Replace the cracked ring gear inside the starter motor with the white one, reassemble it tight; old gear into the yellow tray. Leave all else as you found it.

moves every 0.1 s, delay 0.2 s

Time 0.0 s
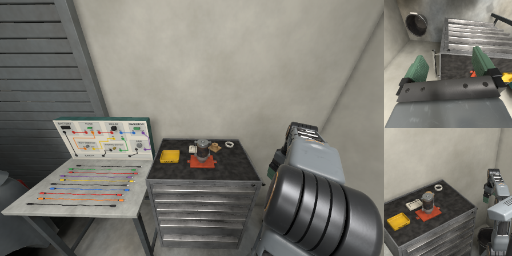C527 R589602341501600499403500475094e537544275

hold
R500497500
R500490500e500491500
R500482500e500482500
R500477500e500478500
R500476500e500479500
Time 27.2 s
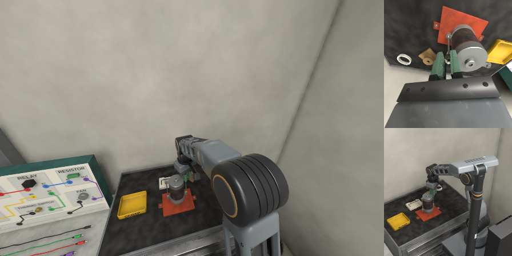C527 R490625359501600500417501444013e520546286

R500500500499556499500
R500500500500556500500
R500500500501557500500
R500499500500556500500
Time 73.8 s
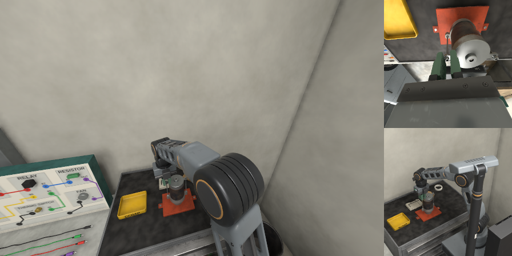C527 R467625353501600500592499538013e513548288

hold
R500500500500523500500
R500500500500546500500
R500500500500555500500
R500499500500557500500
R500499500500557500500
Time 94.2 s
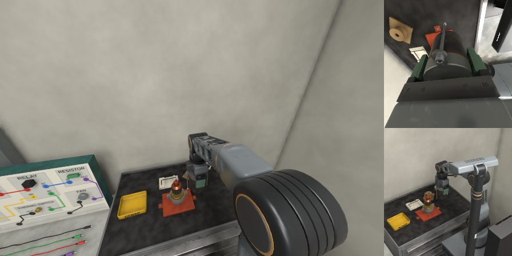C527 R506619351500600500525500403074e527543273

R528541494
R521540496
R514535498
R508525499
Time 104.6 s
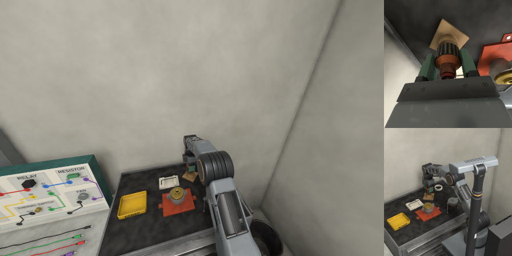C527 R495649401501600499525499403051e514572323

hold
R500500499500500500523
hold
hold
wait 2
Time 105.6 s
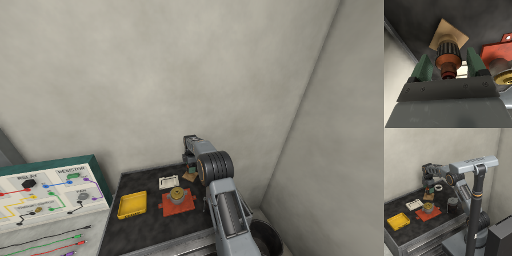C527 R495649401501600499525499403074e514572323

hold
R500495500
R500488500
R500477499
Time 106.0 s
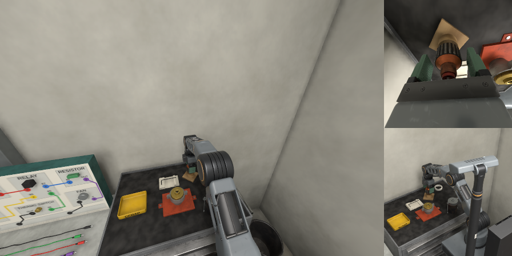C527 R495649401501600499525499403074e514572323

R499469496500500500474
R495466487
R491469477
R487477465
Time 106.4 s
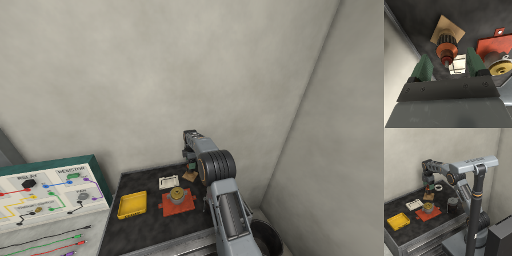C527 R495638400501600499525499403074e514569321

R484486456
R482495451
R482502450
R482509451
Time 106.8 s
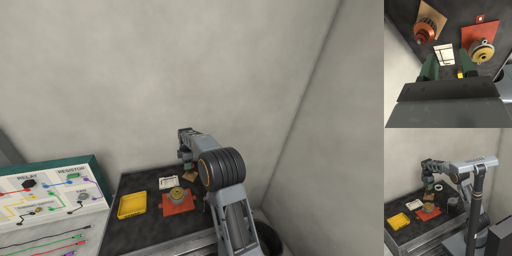C527 R489629384501600500525499403048e514558309

R482514453
R485518460
R489521469
R493525482
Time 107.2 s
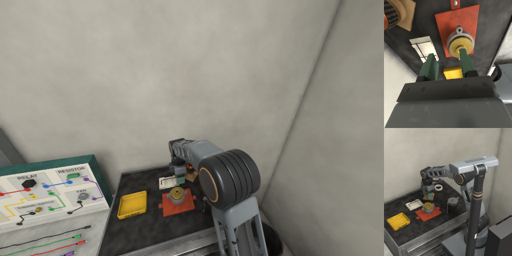C527 R481634363501600500525500403048e514550295

R497526492
R499521498
R500514500
R500507500
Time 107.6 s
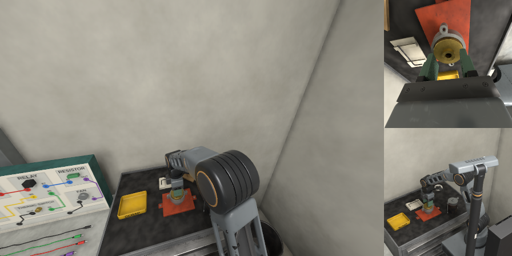C527 R479644356501600499525499403048e513550293

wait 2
R501500500500500500460
R500500500500500500460
R500500500500500500460
hold
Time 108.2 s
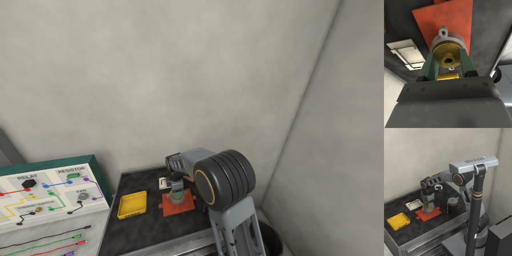C527 R479647356501600499525499403048e512551294

R500500500500500500460
R500500500500500500467
hold
hold
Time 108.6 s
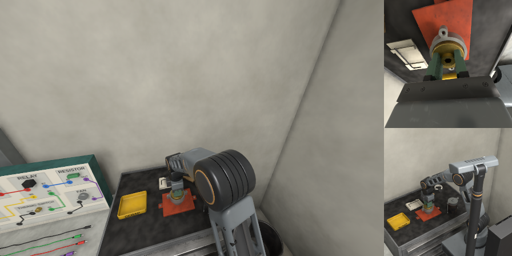C527 R478647356501600499525499403028e512551294

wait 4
R500495501
R501488502
R505481506
R510476513
R517475525
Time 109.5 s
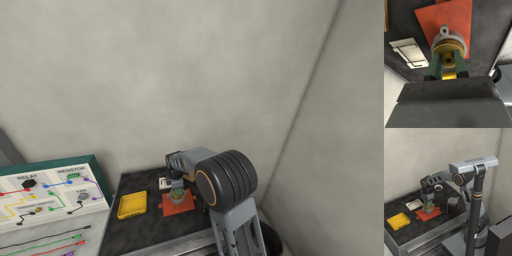C527 R479644357501600499525499403027e513550294

R523476534
R527480539
R528484541
R529488542
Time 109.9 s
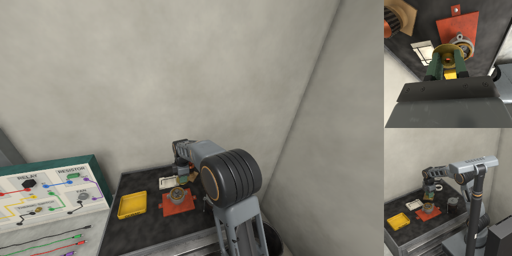C527 R487633368501600499525499403027e515551295

R529491543501500500500
R530495543
R530498544
R530502544
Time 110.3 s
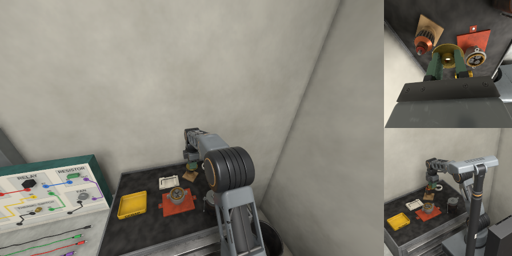C527 R499629387501600499525499403027e518556306

R529507543
R528514541
R527521539
R523530534
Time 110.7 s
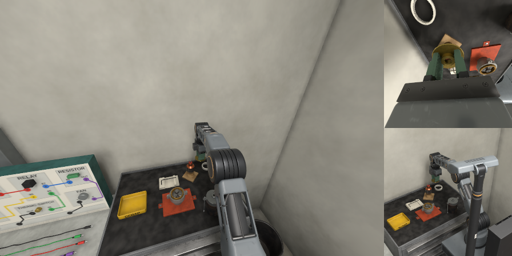C527 R512630405501600499525499403027e521567320

R518537528
R512539519
R506536511
R502526504
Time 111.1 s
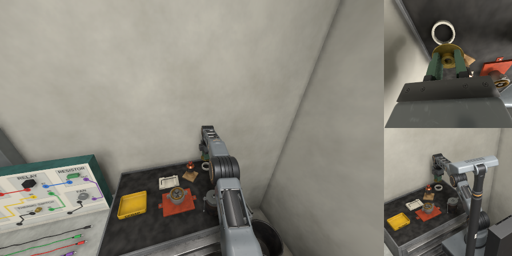C527 R522644419501600499525499403027e525586334

R501516502
R500506501
R500502500
hold
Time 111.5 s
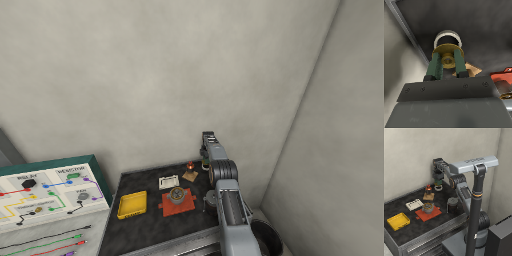C527 R523654421501600499525499403027e526593337

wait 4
R501504500
R502510500
R502515500
R502516501
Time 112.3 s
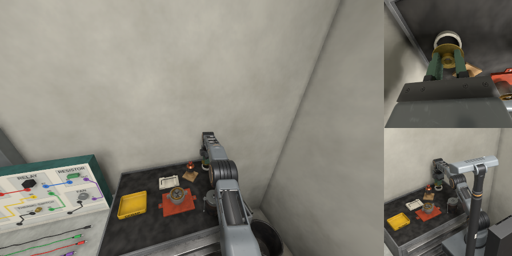C527 R523654421501600499525499403027e526593337

R501514500
R500510500
hold
R500501500
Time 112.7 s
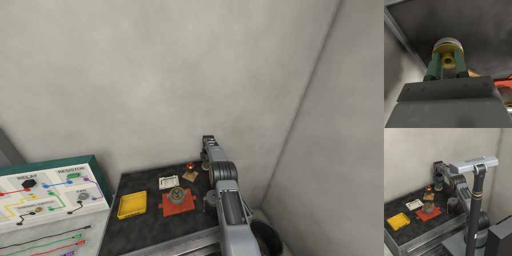C527 R524661421501600499525499403027e526595338

hold
hold
R500500500500500500517
hold
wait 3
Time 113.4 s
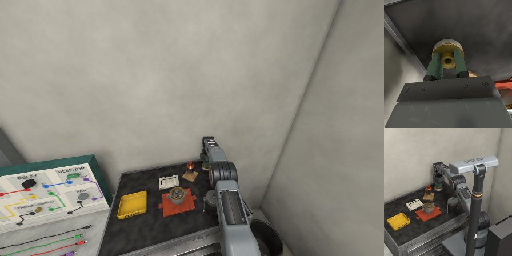C527 R524662421501600499525499403027e526596338

hold
hold
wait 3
R500495500
R500489500500500500538
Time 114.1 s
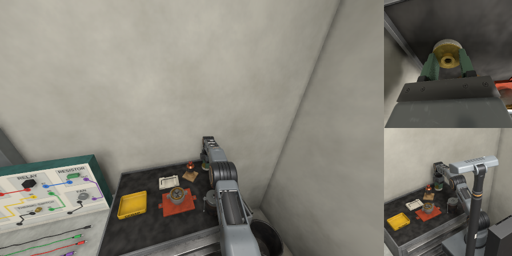C527 R524662421501600499525499403044e526596338

R499478498
R496469494
R491461487
R486459479
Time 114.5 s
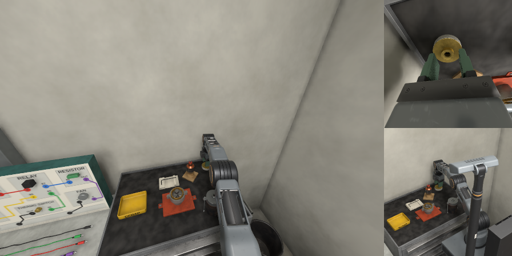C527 R523656420501600499525499403044e526593337

R481463472
R477468467
R474474463
R472479461
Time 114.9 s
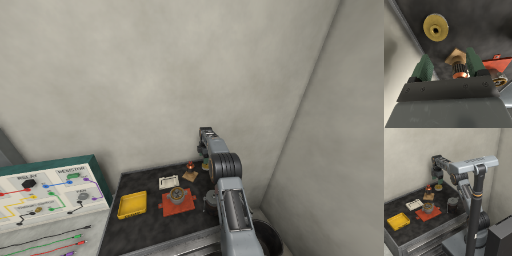C527 R517639411501600500525500403076e524578329

R471485459
R471488459
R471492458
R471496458
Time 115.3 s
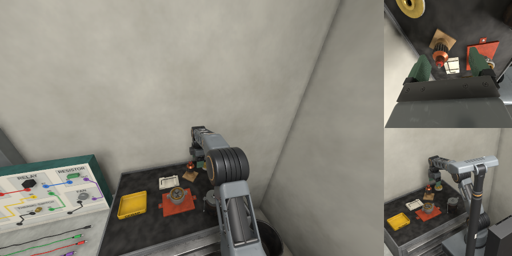C527 R504631394501600500525500403082e520562315

R470500458
R470503458
R471509458
R473514460
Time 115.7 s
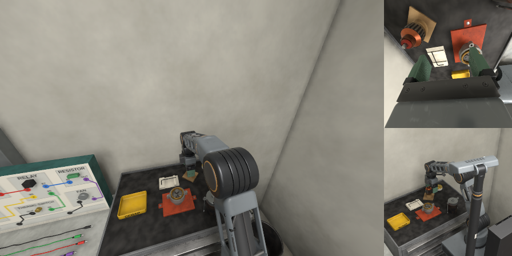C527 R492630375501600500525500403082e517553301

R476521467
R482527475
R489531484
R495530492
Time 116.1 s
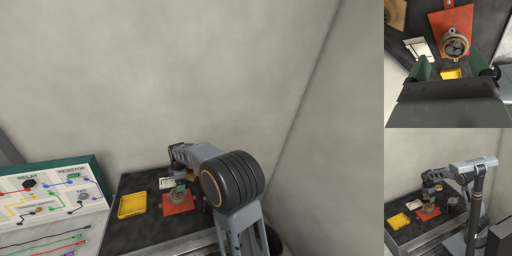C527 R481637360501600500525500403082e515549292

R498523498
R500515500
R500507501
hold
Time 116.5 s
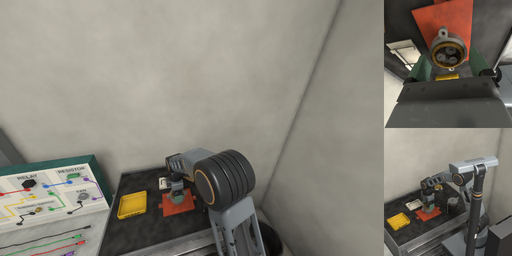C527 R478648356501600500525499403082e512551294

hold
R500499500500500500460
R500499500500500500460
R500500500500500500460
hold
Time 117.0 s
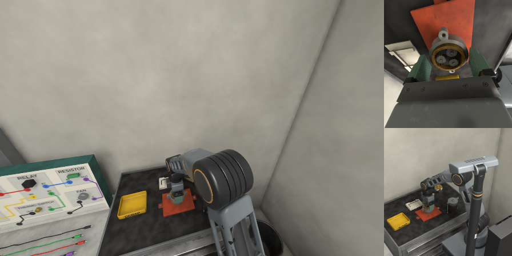C527 R478649357501600500525500403082e512551295

R500500500500500500460
R500500500500500500460
R500500501500500500490
R500500501500500500490
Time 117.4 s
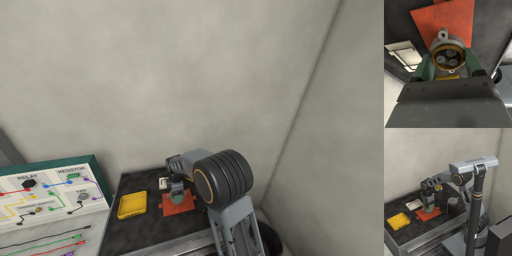C527 R478649356501600500525499403066e512551296

R500500501500500500490
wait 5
R500495500
R500489500
R499483500500501500500
R495480500500504500500
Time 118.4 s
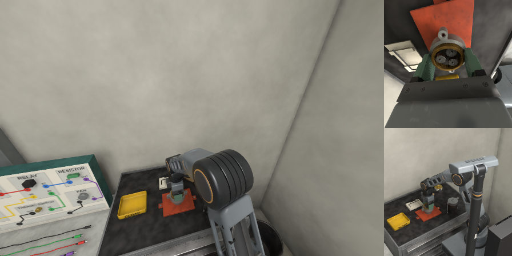C527 R479649356501600499525499403065e512551295

R485484499500508500500
R474490497500512500500
R466496497500515500500
R461499497500517500500
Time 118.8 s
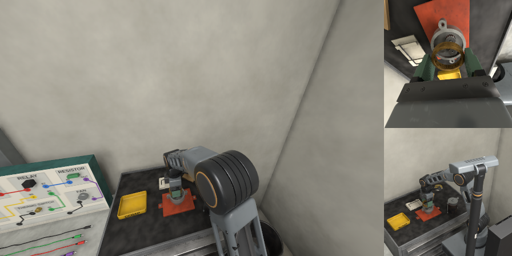C527 R475641356501600500519500402065e512550293

R460502496500518500500
R460504496500518500500
R460506496500518500500
R460508496500518500500
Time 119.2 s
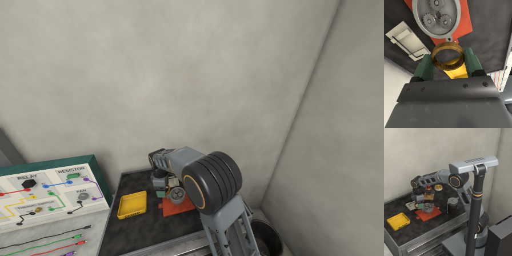C527 R460641355501600500495500400065e505553295

R460509496500518501500
R461509497500518501500
R462511497500518500500
R463513496500518500500
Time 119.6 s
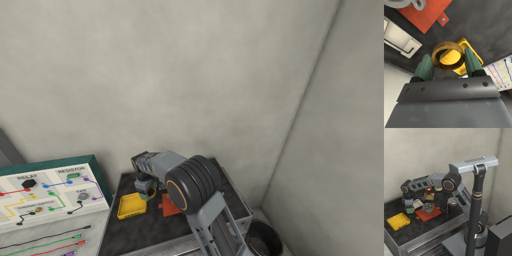C527 R442644353501600500468500405065e495559298

R465515496500517500500
R471516497500515501500
R481514499501511501500
R491510500501506500500
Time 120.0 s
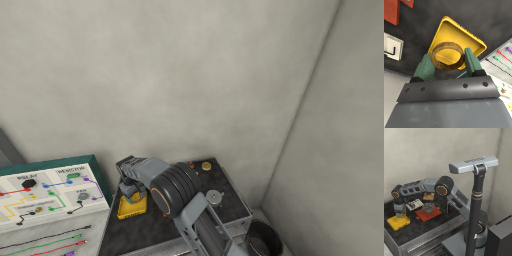C527 R426649352502600500444500417065e485568301

R497505500500503500500
hold
hold
hold
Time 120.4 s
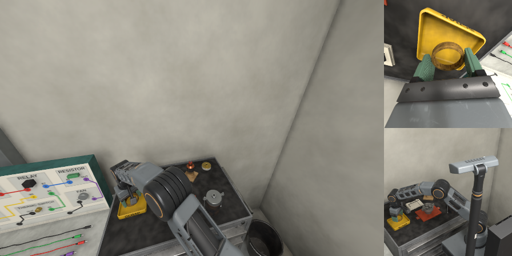C527 R421654352501600500435501424065e481572302

hold
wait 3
R502505499
R503511498
R502517499
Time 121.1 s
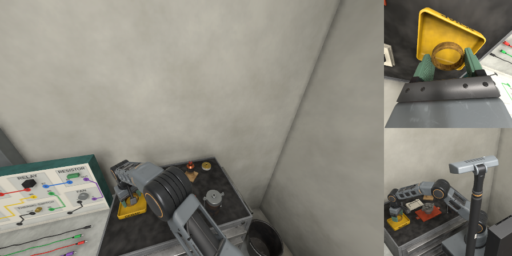C527 R421654352501600500435501424065e481572302

R501521500
R500518500
R500512500
hold
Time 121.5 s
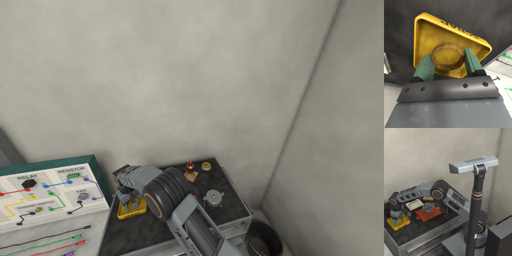C527 R422662351501600500435501424065e480574303

hold
R500501500
hold
R500501500500500500511
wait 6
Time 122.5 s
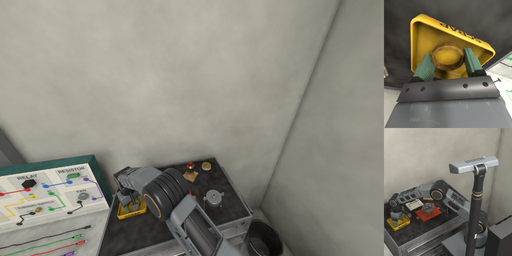C527 R421664351501600500435500424065e479575304

hold
hold
hold
R500494500
R501488500
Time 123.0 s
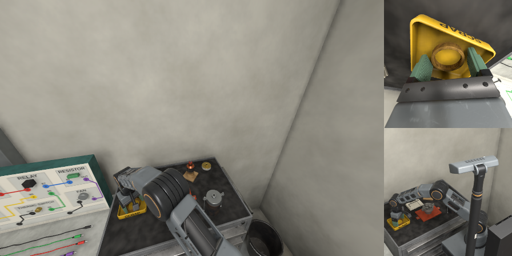C527 R421664351501600500435500424076e479575304

R502482501
R505478504500500500508
R514476510
R524475516
